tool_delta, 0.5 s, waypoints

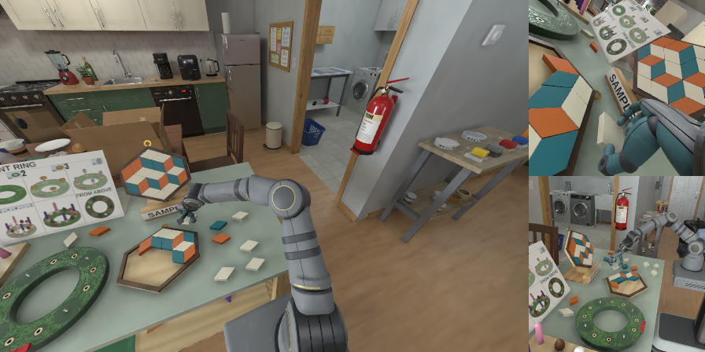R -313 592 454, -1 100 -1, -82 0 58, 21, tips 13 15 91, 14 61 92, 6 37 55. Base. Camera 1449, 0 63 78, 100 0 0

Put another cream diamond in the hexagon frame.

R633511502499501507485t500504499i501495499m500500500 B500500500
